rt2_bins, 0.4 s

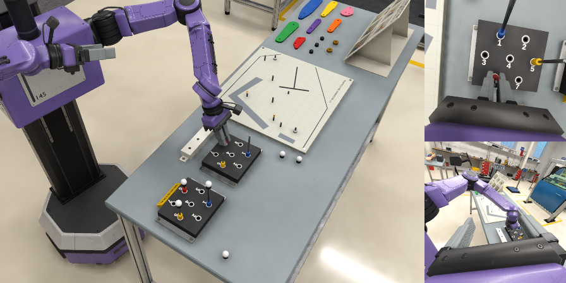R 302 107 1195, 22 94 -25, 91 -11 40, 94. L 561 336 849, 32 6 -94, 18 -98 0, 13. Base. Camera 1196 -322 1869, -48 46 -75, 69 72 0

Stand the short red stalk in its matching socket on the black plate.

0 128 128 128 128 128 128 0 128 128 128 128 127 128 174 128 128 128
